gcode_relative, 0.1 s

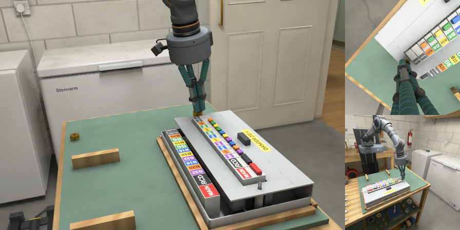R 692 173 103, 16 9 -98, 1 -100 -9, 2. Base. Camera 435 -584 428, 22 89 -40, 96 -26 -5

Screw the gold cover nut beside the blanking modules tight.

G91 G1 X2.4 Y4.4 Z0.0 A0.0 B0.0 C0.0 S0.1
M100 (base) 0.0 -0.3 0.0
